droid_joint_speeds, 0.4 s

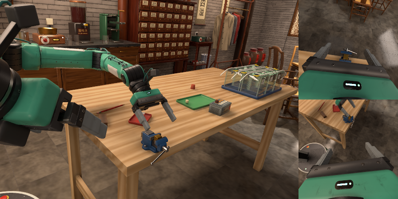R joints 76 41 -42 87 -74 89 -46, 658 -194 278, 12 73 -67, 99 -2 15, 110. L joints 81 51 -81 99 70 -39 -161, 741 190 117, 66 -48 -58, -58 -81 1, 110. Torso joints 503. Camera 850 -445 448, -22 90 -37, 96 26 6

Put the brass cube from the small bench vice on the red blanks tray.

[0.00, 0.00, 0.00, 0.00, 0.00, 0.00, 0.00, 0.00, -0.13, 0.03, -0.03, 0.02, -0.12, 0.11, 0.04, 0.55, 0.000]
